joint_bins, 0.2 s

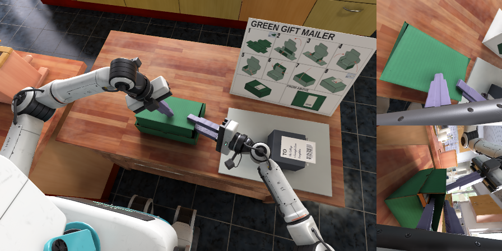R joints 27 61 -41 108 -40 37 -152, 471 -107 948, 31 94 -15, 36 3 93, 24. L joints 87 18 -71 94 -95 90 -73, 476 -27 975, 13 -28 -95, 52 -80 30, 0. Torso joints 318. Base. Camera 190 -198 1614, 36 13 -92, 23 -97 -5

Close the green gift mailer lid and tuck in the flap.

149 145 115 138 105 129 156 48 128 128 128 128 128 128 128 0 128 128 128 128
